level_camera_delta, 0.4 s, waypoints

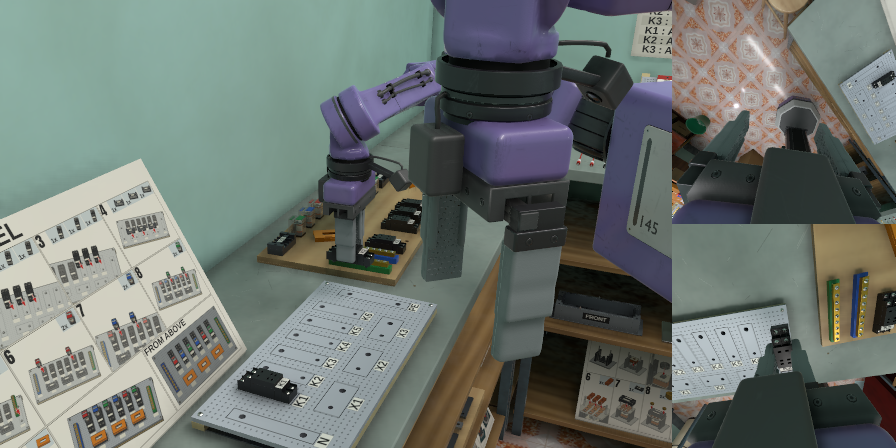R 24 458 980, 1 100 1, 38 -1 92, 22. L 92 219 398, 0 100 0, -28 0 96, 94. Camera 549, 0 39 92, 100 -1 0

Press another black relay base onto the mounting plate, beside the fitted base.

R441500353500502501478 L500500500500500500500
